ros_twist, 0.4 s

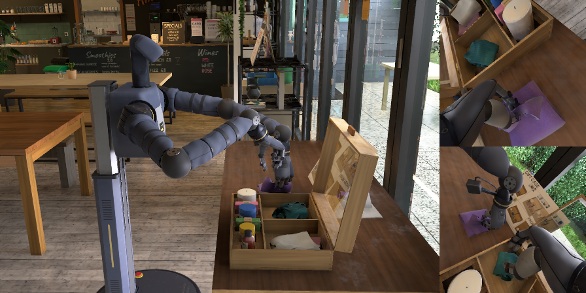R 560 -223 193, 1 0 -100, 82 57 1, 30, tips 15 24 124, 24 69 125, 6 69 125, -10 40 66, -21 39 60. L 604 -55 47, -3 43 -90, -6 90 44, 5, tips 14 -29 126, 24 -49 125, 8 -49 124, -10 -43 56, -22 -42 51. Base. Camera 458 -1743 743, -5 95 -30, 100 5 -2

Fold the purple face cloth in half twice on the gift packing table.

right_twist: {linear: {x: 0.000, y: 0.000, z: 0.000}, angular: {x: 0.00, y: 0.00, z: 0.00}}
right_gripper: {position: 0.030}
right_thumb: {thumb_x: 0.000, thumb_y: 0.000, thumb_z: 0.000}
right_index: {index_x: 0.000, index_y: 0.000, index_z: 0.000}
right_middle: {middle_x: 0.000, middle_y: 0.000, middle_z: 0.000}
right_ring: {ring_x: 0.000, ring_y: 0.000, ring_z: 0.000}
right_little: {little_x: 0.000, little_y: 0.000, little_z: 0.000}
left_twist: {linear: {x: -0.002, y: 0.011, z: 0.007}, angular: {x: -0.02, y: 0.00, z: 0.00}}
left_gripper: {position: 0.000}
left_thumb: {thumb_x: 0.000, thumb_y: 0.000, thumb_z: 0.000}
left_index: {index_x: 0.000, index_y: 0.000, index_z: 0.000}
left_middle: {middle_x: 0.000, middle_y: 0.000, middle_z: 0.000}
left_ring: {ring_x: 0.000, ring_y: 0.000, ring_z: 0.000}
left_little: {little_x: 0.000, little_y: 0.000, little_z: 0.000}
cmd_vel: {linear: {x: 0.000, y: 0.000}, angular: {z: 0.000}}
